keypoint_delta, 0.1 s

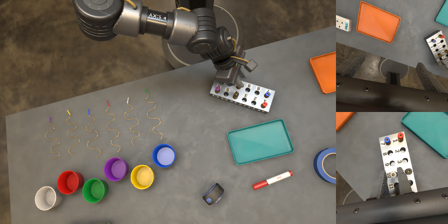R 142 759 282, 46 87 -18, -36 0 -93, 23. L 420 576 353, 0 100 0, -94 0 -35, 110. Camera 865, -13 96 23, 99 13 0

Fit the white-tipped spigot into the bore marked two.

R500505500500499500500499500 L500500500
